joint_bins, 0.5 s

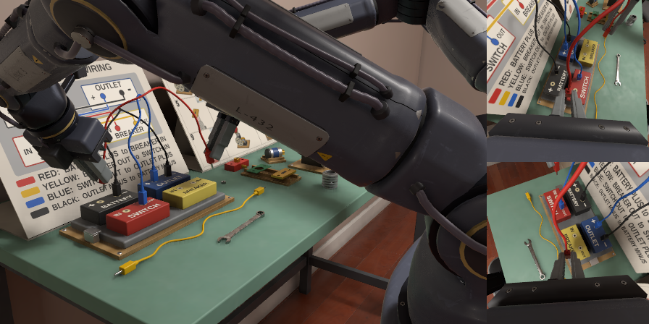R joints 19 50 46 86 -41 48 -37, 570 -55 117, 19 44 -88, 95 -32 5, 11. L joints 22 51 29 65 -5 60 -81, 628 163 123, 14 -61 -78, -98 -22 -1, 11. Torso joints 525. Base. Camera 16 619 374, 56 -77 -30, -81 -58 0

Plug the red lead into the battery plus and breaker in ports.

148 156 150 119 141 97 111 0 124 154 134 91 136 133 125 0 127 128 128 128
